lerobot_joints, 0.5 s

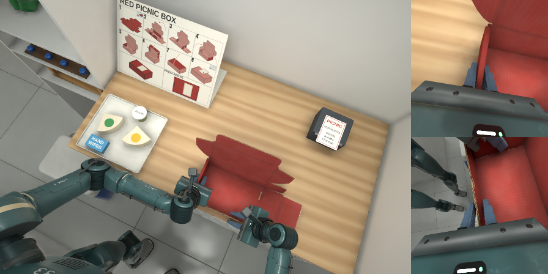R joints 46 30 -50 76 89 -87 -82, 475 -111 41, -23 57 -79, 92 39 1, 19. L joints 38 12 -65 97 1 -100 82, 489 60 29, 57 25 -78, 38 -92 -2, 15. Torso joints 487. Base. Camera 376 -84 967, 23 25 -94, 73 -68 0
{"right_j1.pos": 46.2, "right_j2.pos": 30.3, "right_j3.pos": -49.6, "right_j4.pos": 76.1, "right_j5.pos": 88.5, "right_j6.pos": -86.6, "right_j7.pos": -81.8, "right_grip.pos": 17, "left_j1.pos": 38.0, "left_j2.pos": 12.3, "left_j3.pos": -65.0, "left_j4.pos": 96.9, "left_j5.pos": 0.7, "left_j6.pos": -100.0, "left_j7.pos": 81.7, "left_grip.pos": 13, "t1.pos": 487.2, "forward.pos": 0.0, "left.pos": 0.0, "turn_left.pos": 0.0}

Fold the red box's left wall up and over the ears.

{"right_j1.pos": 46.5, "right_j2.pos": 30.0, "right_j3.pos": -49.6, "right_j4.pos": 75.5, "right_j5.pos": 88.7, "right_j6.pos": -86.8, "right_j7.pos": -82.1, "right_grip.pos": 22, "left_j1.pos": 37.9, "left_j2.pos": 11.8, "left_j3.pos": -66.0, "left_j4.pos": 95.5, "left_j5.pos": -1.3, "left_j6.pos": -100.0, "left_j7.pos": 82.9, "left_grip.pos": 5, "t1.pos": 487.4, "forward.pos": 0.0, "left.pos": 0.1, "turn_left.pos": 0.0}
